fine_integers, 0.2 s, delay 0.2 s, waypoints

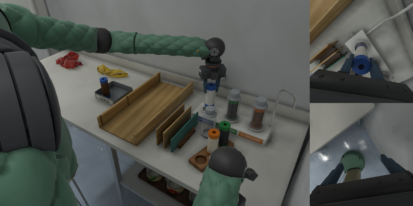R 455 -294 131, 0 0 -100, 0 -100 0, 110. L 868 148 169, 0 0 -100, 86 -51 0, 44. Base. Camera 113 -533 804, 44 69 -58, 82 -57 -6
45525,-29410,13127,31414,6,-32,11000,86770,14843,16873,-27291,-15557,-47,4356,0,0,0

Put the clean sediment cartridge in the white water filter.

45526,-29402,13132,31409,4,-15,11000,86639,14725,14985,-27290,-15554,-45,3361,-4,4,7
